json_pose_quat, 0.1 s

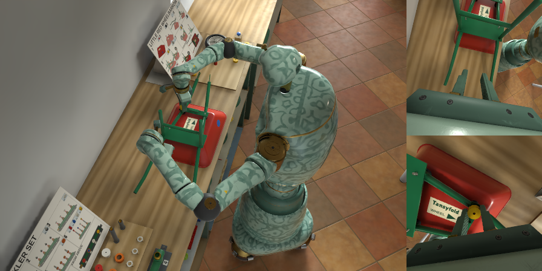R 523 -55 954, 0 0 -100, 64 -77 0, 27. L 473 296 1085, 0 -42 -91, -100 0 0, 30. Base. Camera 63 1087 2391, 18 -57 -80, -95 -30 0
{"right": {"position": [0.523, -0.055, 0.954], "rotation": [0.000, -0.940, -0.341, 0.002], "gripper": 0.027}, "left": {"position": [0.473, 0.296, 1.085], "rotation": [0.153, 0.689, -0.692, 0.151], "gripper": 0.030}, "base": [0.000, 0.000, 0.000]}

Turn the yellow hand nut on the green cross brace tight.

{"right": {"position": [0.523, -0.055, 0.953], "rotation": [0.000, -0.899, -0.437, 0.002], "gripper": 0.037}, "left": {"position": [0.474, 0.296, 1.085]}}
